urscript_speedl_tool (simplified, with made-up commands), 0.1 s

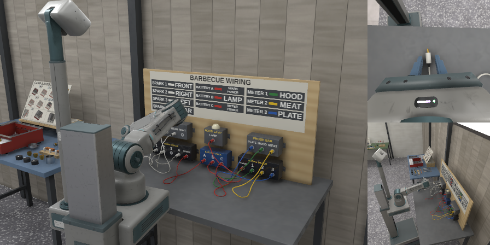R -341 750 1729, -23 86 -46, -90 -1 44, 32. Camera 773, 0 27 96, 100 2 0

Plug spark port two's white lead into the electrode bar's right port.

speedl(in_tool([-0.006, 0.001, 0.017, 0.00, 0.00, 0.00]), a=5)
rq_move(181)
